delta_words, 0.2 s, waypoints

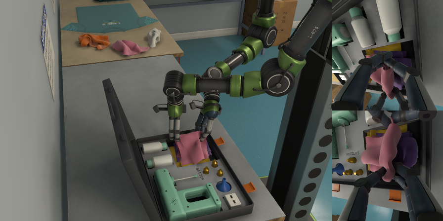R 137 812 1026, -28 90 -34, -29 26 92, 0, tips 0 -7 146, 12 6 147, -12 5 148. L 34 810 1020, -1 95 -32, 10 32 94, 0, tips 0 -1 142, 12 2 146, -12 -12 145. Base. Camera 884, 0 56 83, 100 0 0

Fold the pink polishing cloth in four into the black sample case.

R left 3 down 6 away 13 tipnear 2 tipright 1t500529482i500477487m500476487 L left 4 down 10 away 15 tipnear 2 tipright 1 open 1t500481487i500518490m500512495 B500500500
